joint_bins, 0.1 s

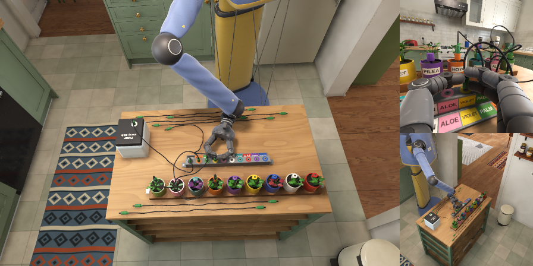R joints 71 47 -127 95 -57 -107 -73, 768 -560 953, 77 -64 -2, -64 -77 0, 0, tips 0 -14 161, 15 4 161, -15 13 161. Torso joints 919. Base. Camera 1235 -768 2071, -48 15 -87, 37 93 -4

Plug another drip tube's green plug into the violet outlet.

127 126 127 125 128 129 130 0 128 128 128 128 128 128 128 128 128 128 128 128 128
